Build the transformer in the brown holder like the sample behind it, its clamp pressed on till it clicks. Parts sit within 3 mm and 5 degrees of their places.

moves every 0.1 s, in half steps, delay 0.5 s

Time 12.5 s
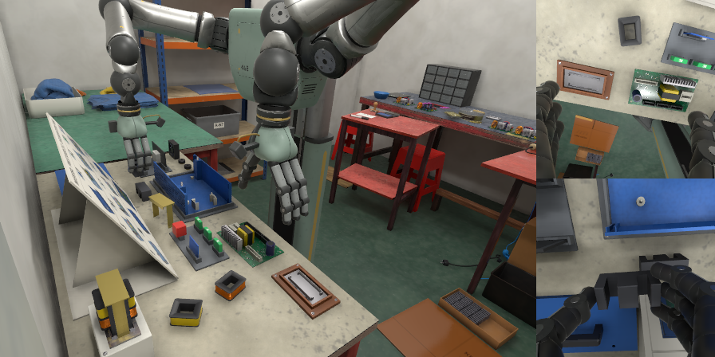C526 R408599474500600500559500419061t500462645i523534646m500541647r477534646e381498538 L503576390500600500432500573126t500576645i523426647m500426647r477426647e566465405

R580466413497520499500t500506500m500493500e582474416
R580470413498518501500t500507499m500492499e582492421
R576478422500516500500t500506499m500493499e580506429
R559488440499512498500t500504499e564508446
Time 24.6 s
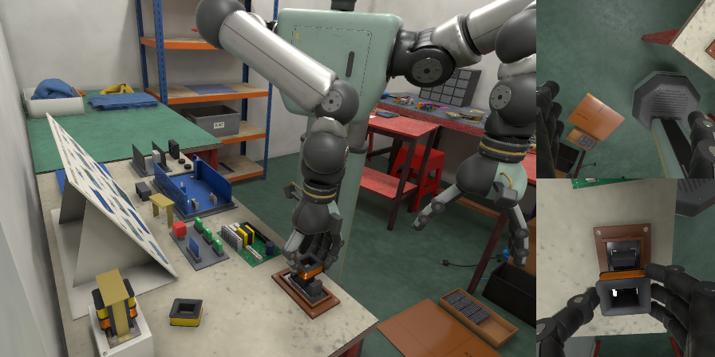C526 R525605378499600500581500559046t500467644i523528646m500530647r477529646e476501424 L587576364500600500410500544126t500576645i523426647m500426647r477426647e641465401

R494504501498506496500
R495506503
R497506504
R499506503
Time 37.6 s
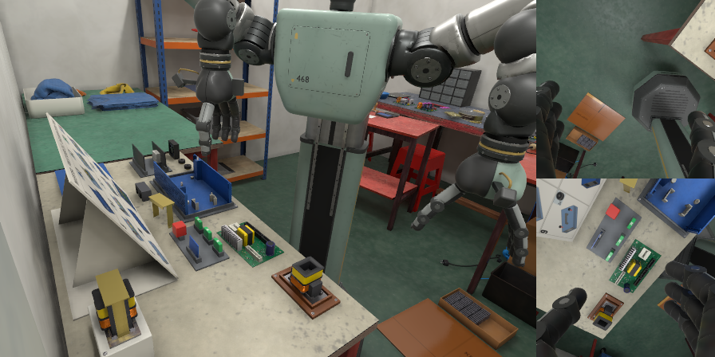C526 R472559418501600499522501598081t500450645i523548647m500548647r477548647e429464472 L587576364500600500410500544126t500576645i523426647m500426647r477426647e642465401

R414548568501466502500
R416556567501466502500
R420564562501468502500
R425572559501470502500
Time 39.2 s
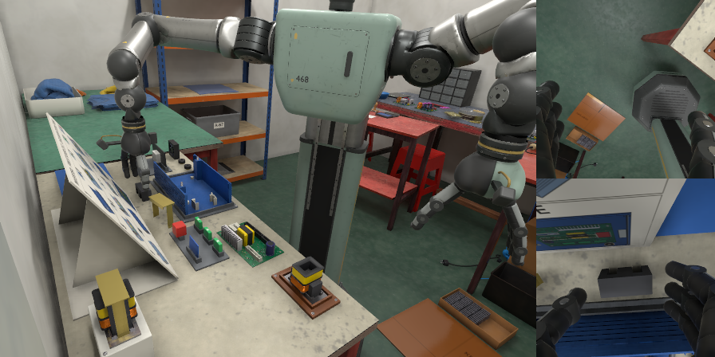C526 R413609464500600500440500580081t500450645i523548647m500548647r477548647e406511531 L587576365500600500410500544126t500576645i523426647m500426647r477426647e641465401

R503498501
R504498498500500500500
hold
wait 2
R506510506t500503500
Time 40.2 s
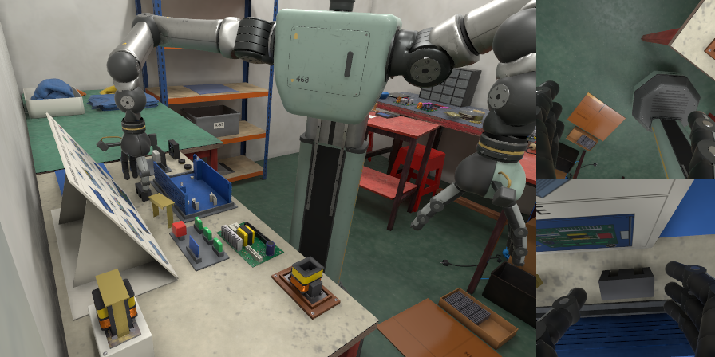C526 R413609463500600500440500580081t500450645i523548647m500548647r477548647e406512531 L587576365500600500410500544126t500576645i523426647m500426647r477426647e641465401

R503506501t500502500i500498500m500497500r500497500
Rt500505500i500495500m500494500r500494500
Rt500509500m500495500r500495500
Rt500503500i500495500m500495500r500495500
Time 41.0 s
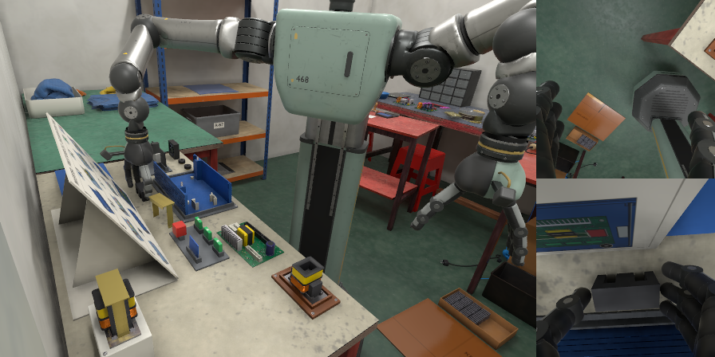C526 R414616464500600500440500580069t500456645i523543647m500543647r477543647e406513530 L587576365500600500410500544126t500576645i523426647m500426647r477426647e641465401

R501476502t500522495i500492498m500488498r500491498
R504450498t500516497i500494499m500488498r500494499
R512418493t500512499i500495500m500485499r500495500
R519400489t500506499i500499500m500486499r500499500
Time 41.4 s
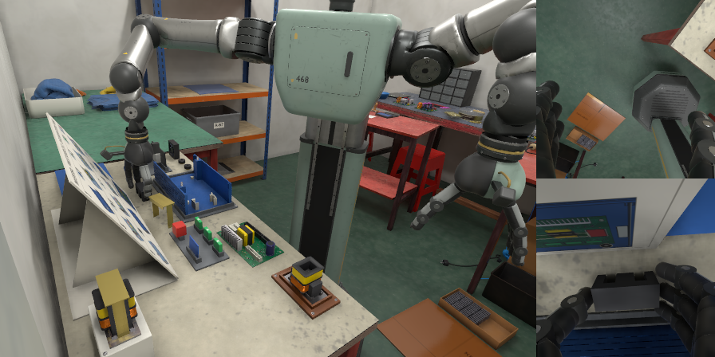C526 R414616464500600500440500580062t500460645i523538647m500540647r477538647e406513530 L587576365500600500410500544126t500576645i523426647m500426647r477426647e641465401

R522414486t500504500i500502501m500487500r500501501
R523440483t500502500i500504501m500488500r500503501e497466474
R521452484t500502500m500490500r500504501e498454471
R521452484t500502500i500503500m500491499e500452475
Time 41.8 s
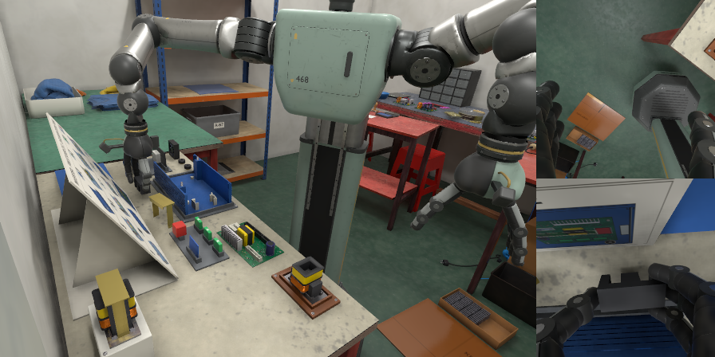C526 R414608464500600499440501580059t500467644i523531645m500544647r477530645e406512532 L587576365500600500410500544126t500576645i523426647m500426647r477426647e641465401

R528448480t500502500m500492499r500503500e501452468
R547430465t500502500i500502500
R566418450t500502499m500493499
R579422441
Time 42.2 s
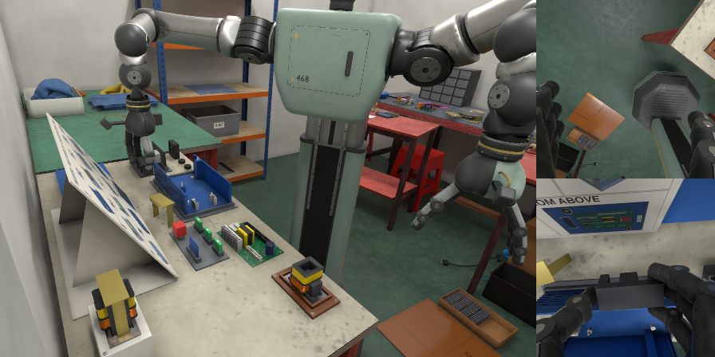C526 R419592460500600499440500580060t500464645i523532646m500543647r477531646e406508530 L587576365500600500410500544126t500576645i523426647m500426647r477426647e641465401

R585432435i500501500e521418409
R592440431t500503500e529420404
R596448429e536430400
R597460428t500504500e542442397
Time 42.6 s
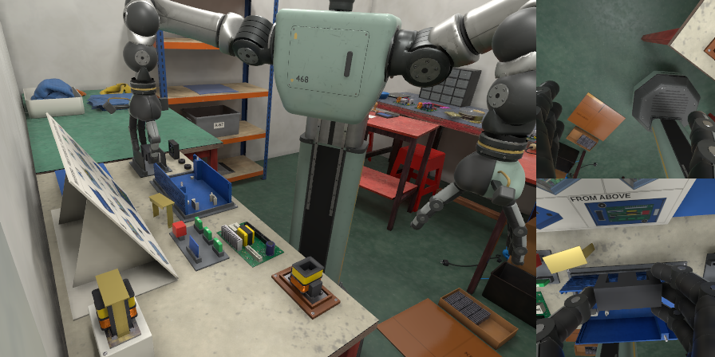C526 R427579454500600500440500580061t500462645i523535646m500541647r477534647e406497524 L587575365500600500410500544126t500576645i523426647m500426647r477426647e641465401

R597468426t500505499i500499500m500492499r500499500e549452398
R598476425e552464399
R602484424m500494500e560472397
R600494425e566480400
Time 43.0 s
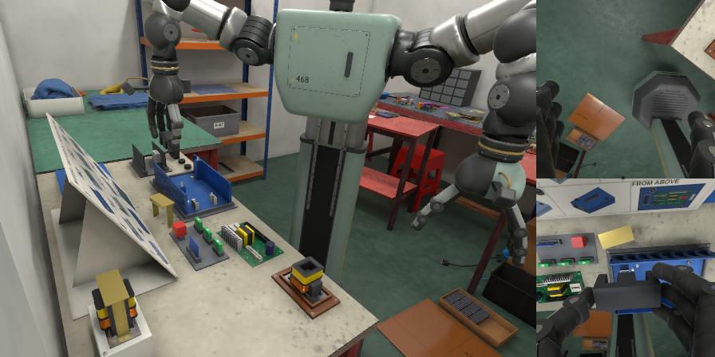C526 R445565440499600501440499580061t500461645i523535646m500541647r477535647e410479505 L587576364500600500410500544126t500576645i523426647m500426647r477426647e641465401

R598500425t500504500r500501500e570490402
R598508425496502497500t500503500i500501500e572500406
R596518429m500494499e574510411
R592528431e580522413
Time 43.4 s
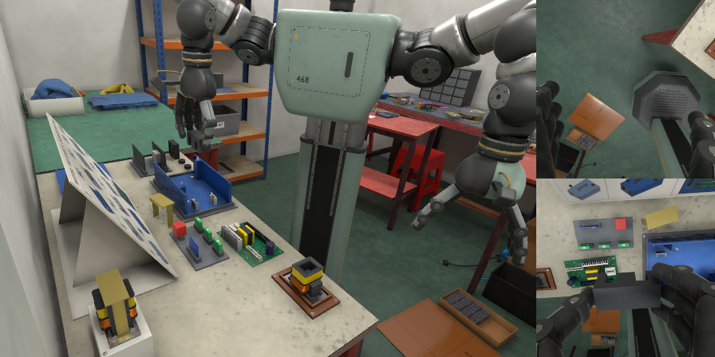C526 R466559423499600501440499580061t500462645i523535646m500540647r477534647e421468482 L587576364500600500410500544126t500576645i523426647m500426647r477426647e641465401

R590538432e583530418
R588550436t500505499i500499500m500494499r500499500e586538423
R581560440m500493499e583544431
R575574445
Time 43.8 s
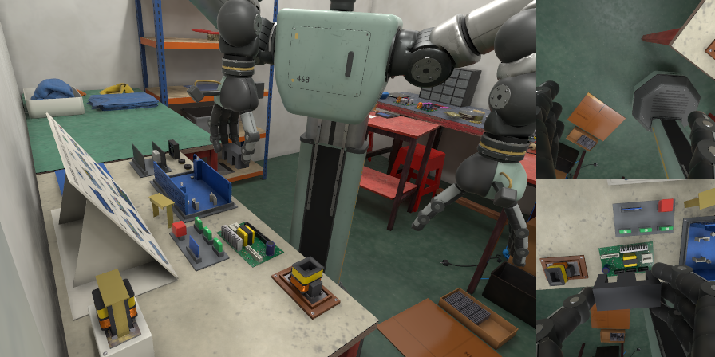C526 R488560406500600500441499581061t500461645i523535646m500541647r477534647e437465460 L587576364500600500410500544126t500576645i523426647m500426647r477426647e641465401

R564584451m500494500
R553590459t500504500
R538588470t500503500i500501500r500501500
R523568483
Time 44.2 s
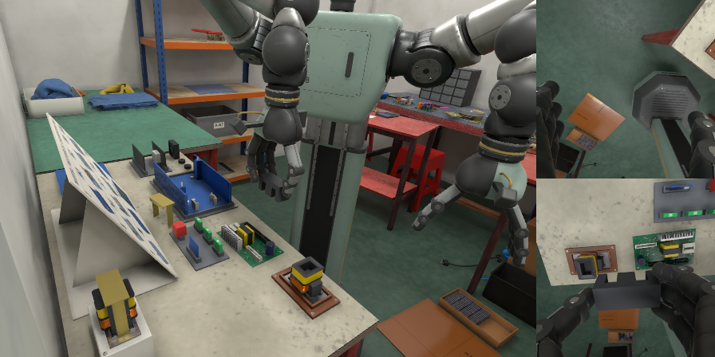C526 R508570390500600500441499581061t500461645i523535646m500540647r477534647e456471441 L587576364500600500410500544126t500576645i523426647m500426647r477426647e642465401

R510546492
R502520499e505526493
Rt500505499i500499500m500493499
Rr500499500
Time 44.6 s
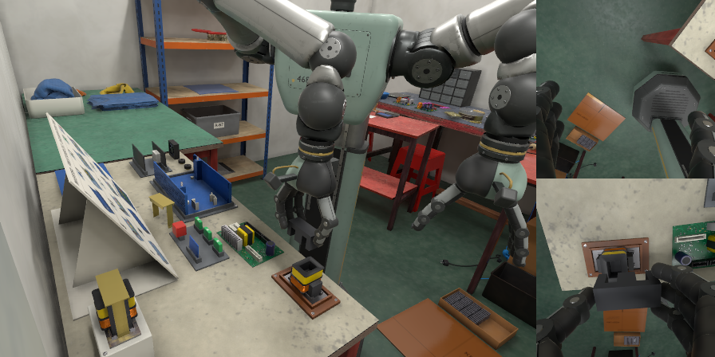C526 R522589380500600500441500581061t500462645i523535646m500541647r477534647e473484429 L587576364500600500410500544126t500576645i523426647m500426647r477426647e641465401

hold
hold
Rt500504500m500494499
R496496505i500501500r500501500
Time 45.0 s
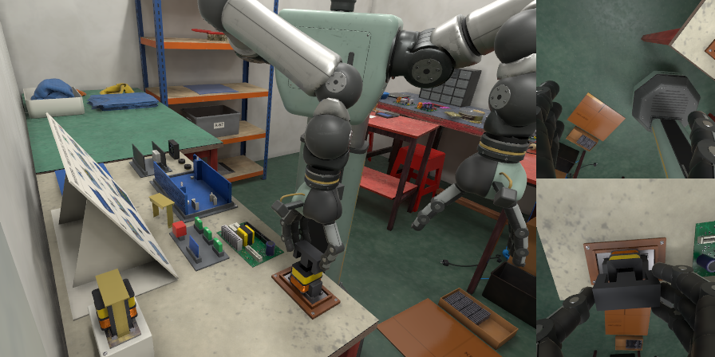C526 R525598377500600500441500581061t500461645i523535646m500540647r477535647e477493425 L587576364500600500410500544126t500576645i523426647m500426647r477426647e641465401

Rt500503500
Rm500495500
hold
R499498503t500505500m500494500
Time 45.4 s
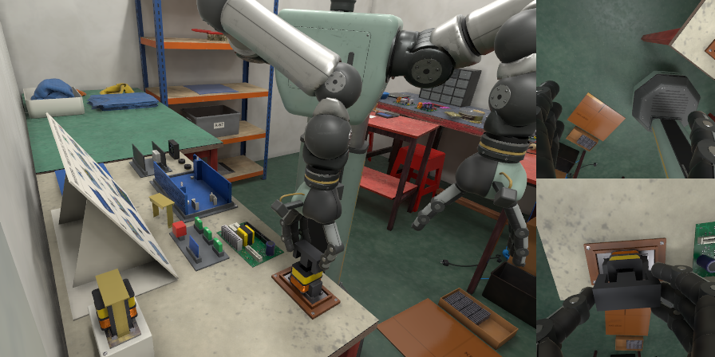C526 R525598377500600499441500581061t500462645i523535646m500540647r477534647e477493425 L587576364500600500410500544126t500576645i523426647m500426647r477426647e642465401

Rt500506499i500499500m500492499r500499500
R501500502504500498500m500493499
R502504499504502495500t500505499
R502506499503502496500t500504499m500494499
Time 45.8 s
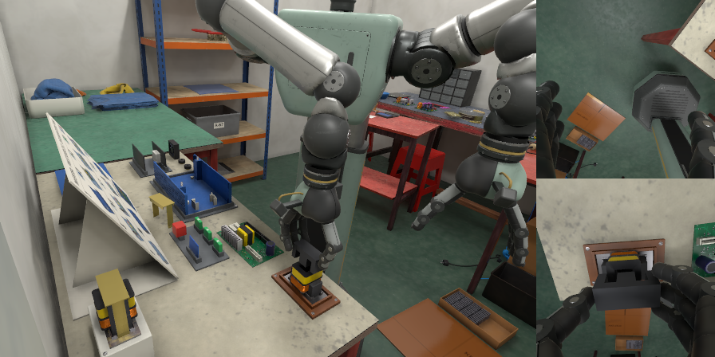C526 R524598378500600499441500581061t500461645i523535646m500540647r477535647e477493425 L587576364500600500410500544126t500576645i523426647m500426647r477426647e642465401

R498504501t500503500i500501500r500501500
R499504503
R499506503
R499508503
R499512503
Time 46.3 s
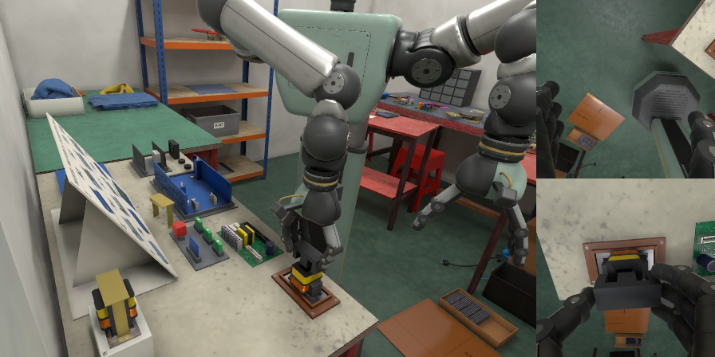C526 R525599377502600501441500581061t500462645i523535646m500541647r477534647e477494425 L587576364500600500410500544126t500576645i523426647m500426647r477426647e642465401

R499514503t500505499i500499500r500499500
R499514503m500493500
R499510503m500494500
R499506503
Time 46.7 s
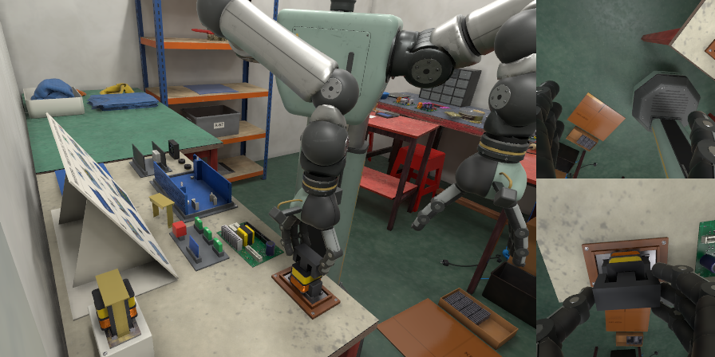C526 R525601377502600502441500581061t500461645i523535646m500540647r477535647e477495425 L587576364500600500410500544126t500576645i523426647m500426647r477426647e642465401

R499502503t500503500i500501500
Rr500501500
hold
Rm500494500
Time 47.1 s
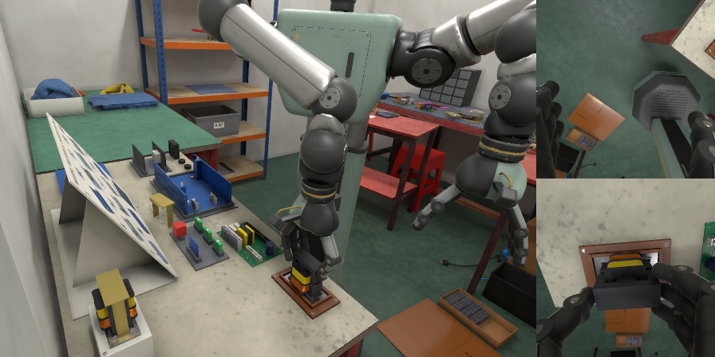C526 R525604377502600502441500581061t500462645i523535646m500541647r477534647e477498424 L587576364500600500410500544126t500576645i523426647m500426647r477426647e642465401

R499500503m500495500
Rt500501500m500498500
R499498503t500499500m500501500
hold
Rt500499500i500501500m500501500r500501500
Rt500499500i500502500m500501500r500502500
Rt500497500i500503500m500502500r500503500
R497496504t500494500i500507500m500505500r500507500
R497494504t500499500i500502500m500501500r500503500
R499484503t500497500i500504500m500502500r500505500
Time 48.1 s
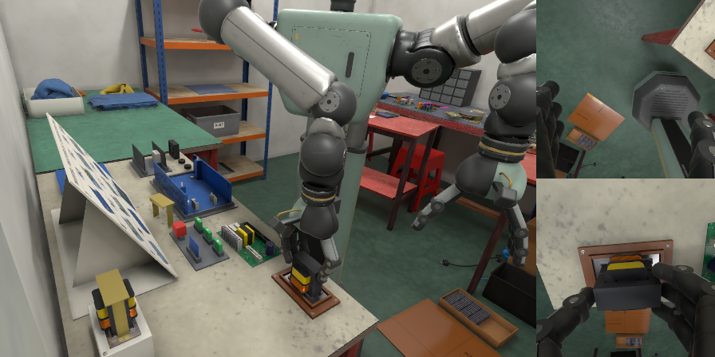C526 R525605377502600502441500581064t500460645i523536646m500542647r477535647e478498424 L587576364500600500410500544126t500576645i523426647m500426647r477426647e641465401

R499472503t500495500i500506500m500505500r500506500
R490462508t500491499i500509500m500509499r500510500
R477456517t500491499i500509500r500509500
R450462534500498500500t500494500
R422472550500496500500m500501500
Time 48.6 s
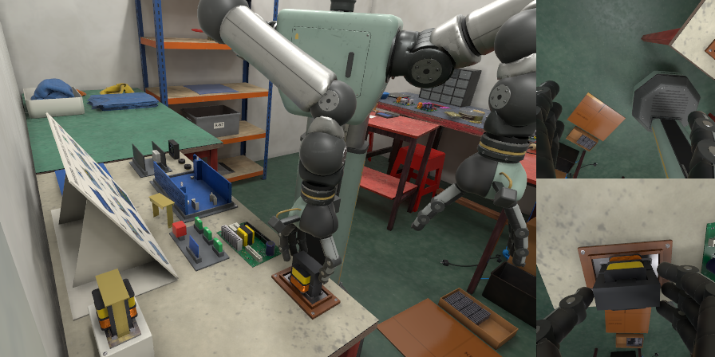C526 R525604377502600502441500581070t500457645i523540646m500545647r477540647e477498424 L587576364500600500410500544126t500576645i523426647m500426647r477426647e641465401

R403480560500494500500m500499500
R397484566500492500500m500498500
R394490569501492502500e409474555
R394492569499492503500e413476562
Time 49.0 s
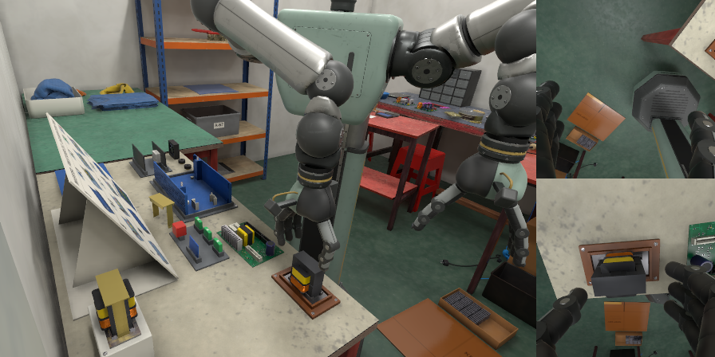C526 R521596379502600502441500581085t500449645i523549647m500553646r477549647e474493426 L587576364500600500410500544126t500576645i523426647m500426647r477426647e642465401

R395494567498490501500e418480568
R392498569501490502500e417490573
R392502569501490502500e423496576
R390504570501490502500e427496583
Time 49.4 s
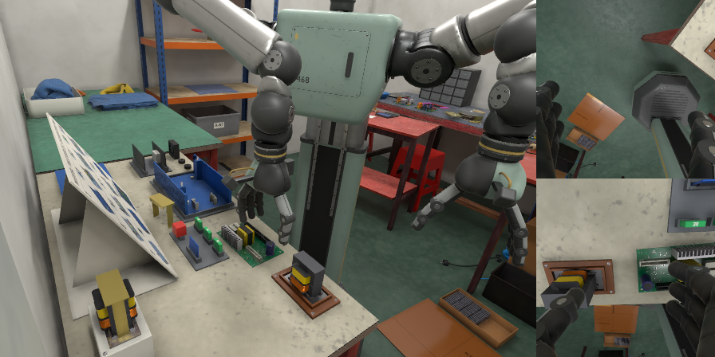C526 R500593393502600501437500578087t500447645i523551646m500552646r477551647e453487435 L587576364500600500410500544126t500576645i523426647m500426647r477426647e642465401

R394506569501490502500e428512590
R396510568500492500500e424538599
R396518568498492501500e429554603
R401524566499492503500e446546593
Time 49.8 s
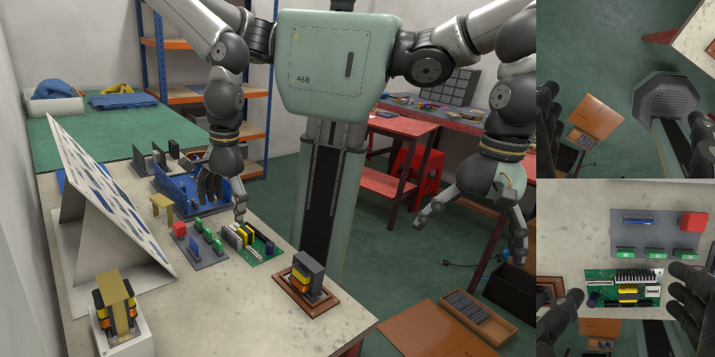C526 R477592407501600501432500573087t500447645i523551646m500552646r477551647e434482450 L587576364499600500410500544126t500576645i523426647m500426647r477426647e642465401

R423528551
R449526535501498502500
R474516519e492520518
Re495512507
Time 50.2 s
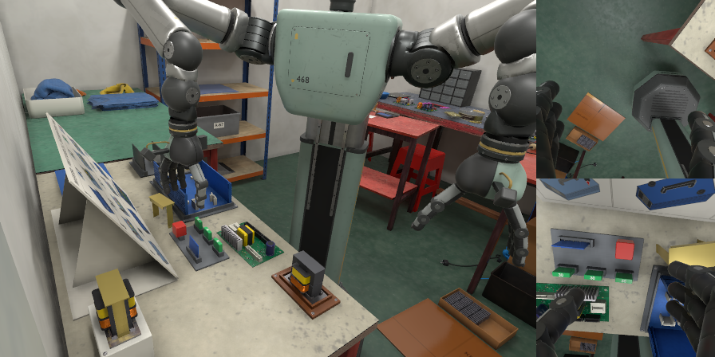C526 R454594422501600500427501568087t500447645i523551646m500552646r477551647e417486471 L587576364499600500410500544126t500576645i523426647m500426647r477426647e642465401

hold
hold
hold
hold
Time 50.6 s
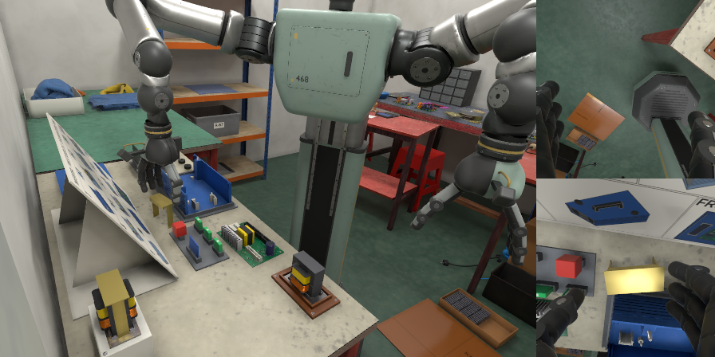C526 R439600432501600500425501566087t500447645i523551646m500552646r477551647e408494488 L587576365500600500410500544126t500576645i523426647m500426647r477426647e642465401

hold
R502500499
hold
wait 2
R497502506
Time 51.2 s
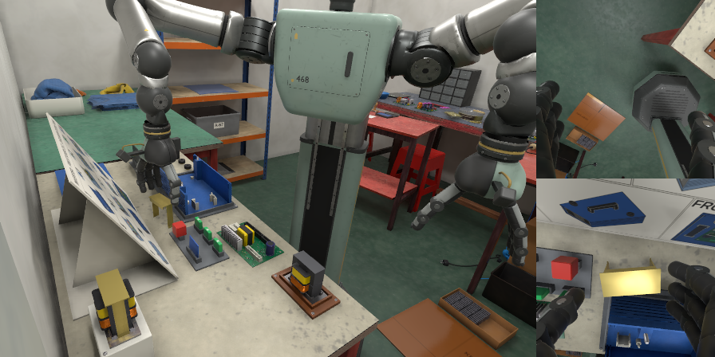C526 R439600432500600500425500566087t500447645i523551646m500552646r477551647e407495490 L587576364500600500410500544126t500576645i523426647m500426647r477426647e642465401

R493506508500498500500t500502500i500498500m500497500r500499500
R492514507t500503500
R496520505t500509500i500495500m500495500r500496500e496520500
R499522503t500502500i500497500m500497500r500497500
R499520503t500503500i500496500m500496500r500495500
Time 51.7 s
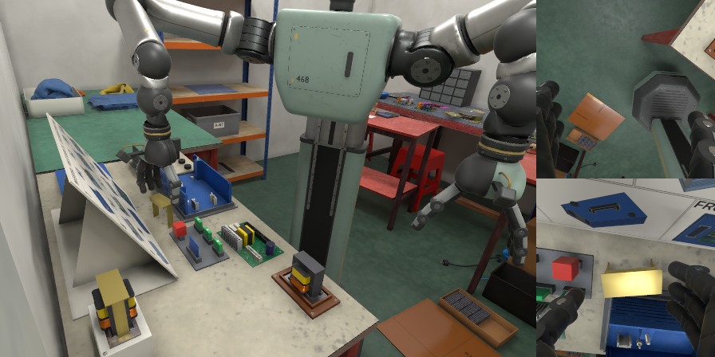C526 R439600432500600500425500566087t500447645i523551646m500552646r477551647e407495489 L587576364500600500410500544126t500576645i523426647m500426647r477426647e642465401

R501512502t500505500i500495500m500494500r500495500
R501504502t500508500i500495500r500495500e499512498
R501500502t500502500i500495500m500494500r500495500e499516498
Rt500501500i500495500r500495500e498514501
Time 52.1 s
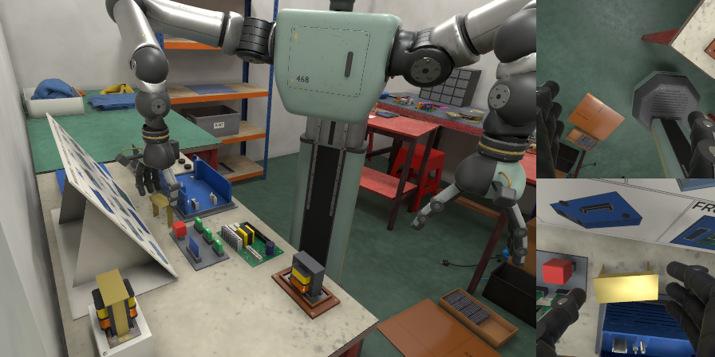C526 R437603433500600500424500565081t500450645i523549646m500549646r477550647e407498490 L587576365500600500410500544126t500576645i523426647m500426647r477426647e642465401

Rt500503499i500498500m500498500r500498500
R501500502t500513499i500495500m500494500r500495500
Rt500521496i500492499m500490499r500492499
Rt500521496i500491499m500488499r500491499
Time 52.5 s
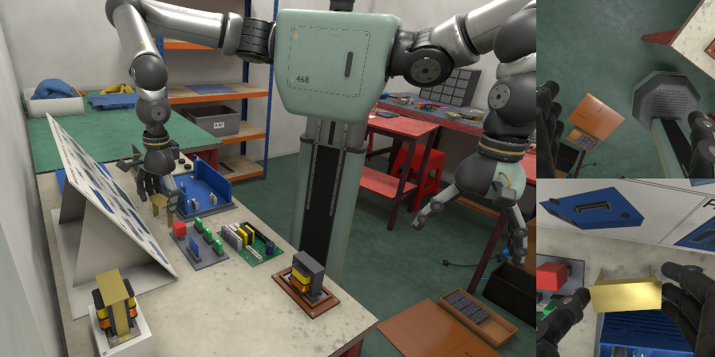C526 R437607433500600500424500565070t500456645i523543646m500543646r477544647e406500490 L587576364500600500410500544126t500576645i523426647m500426647r477426647e642465401

R501496502t500517497i500492499m500485499r500492499
R501478502t500509499i500498500m500487500r500496500
R506454499t500506500i500502501m500488500r500498500
R525430487500502500500t500504500i500504501m500489500r500501500
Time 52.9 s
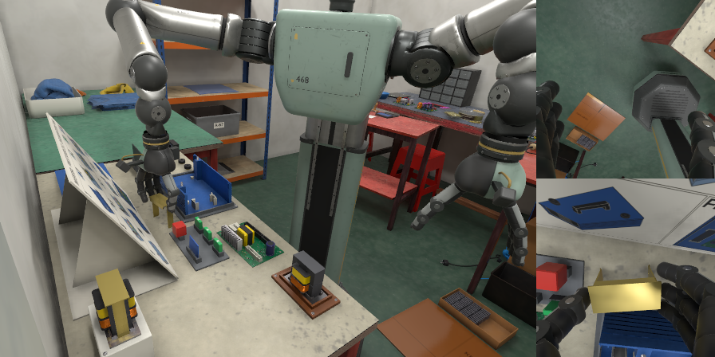C526 R437607433500600500424500565066t500458645i523539646m500542646r477540647e406502490 L587576365500600500410500544126t500576645i523426647m500426647r477426647e642465401

R546416472500504500500t500503500i500504500m500490499r500502500
R570422457500506500500t500502500m500491499e532438437
R587440446500506500500i500503500r500503500e543436417
R597456440500506500500t500502500m500493500e551454406
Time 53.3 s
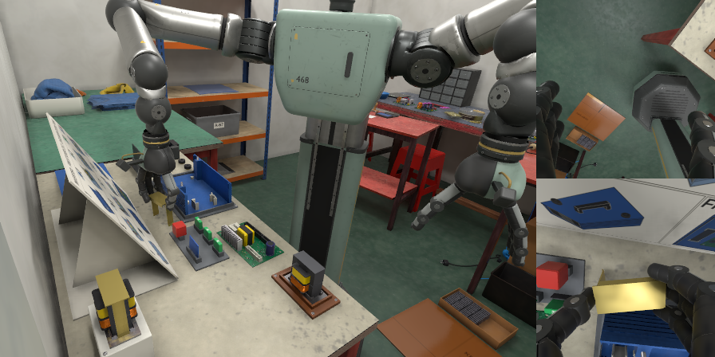C526 R437605433500600500424500565064t500463644i523531646m500545647r477535646e406501491 L587576364500600500410500544126t500576645i523426647m500426647r477426647e642465401

R601470440502508499500t500502500e556474403
R602480437499510498500r500500501e563484404
R602486437499508498500i500501500
R603492439499508498500r500499500
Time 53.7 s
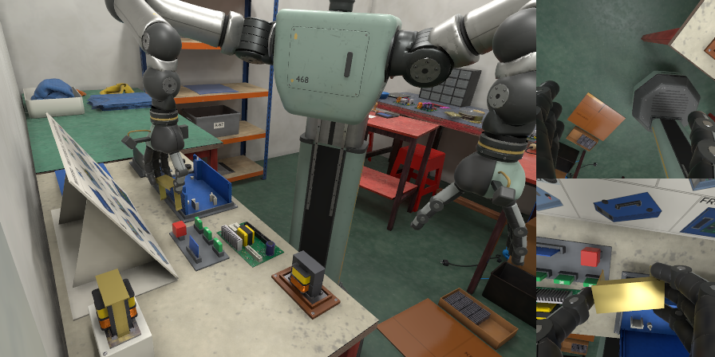C526 R447589427500600499426500567065t500461645i523534646m500544647r477536646e410492484 L587576365500600500410500544126t500576645i523426647m500426647r477426647e642465401

R605498438499508498500t500504499i500500501m500492499
R605502438499508498500r500499499
R603504439500508500500i500499500e595500427
R601506440498508501500m500494500e607488437
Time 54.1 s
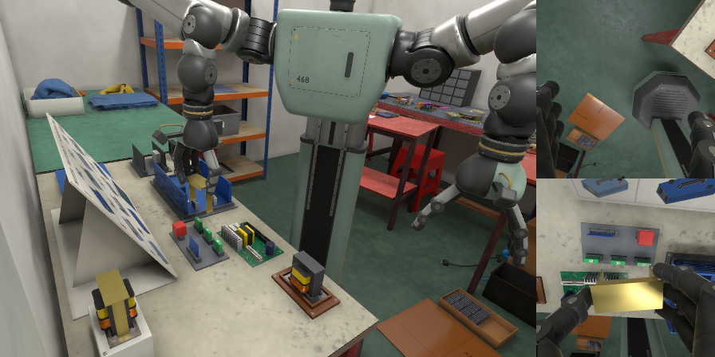C526 R468582413500600500430500572066t500459645i523536646m500543647r477538647e422484463 L587576364500600500410500544126t500576645i523426647m500426647r477426647e642465401

R601508438497508499500e608500443
R598512442499508498500t500504500i500501500e603516450
R587516447499506498500
R566514459
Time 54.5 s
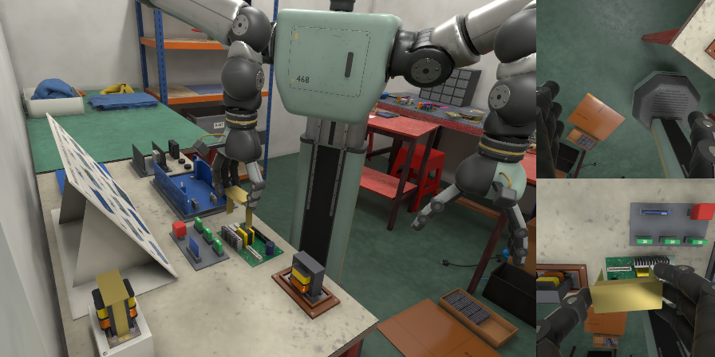C526 R491581398500600500435500576065t500459645i523536647m500542647r477537647e440485444 L587576364500600500410500544126t500576645i523426647m500426647r477426647e642465401

R546510475497502499500
R520502491t500505500m500493499
R504498500i500499500
hold
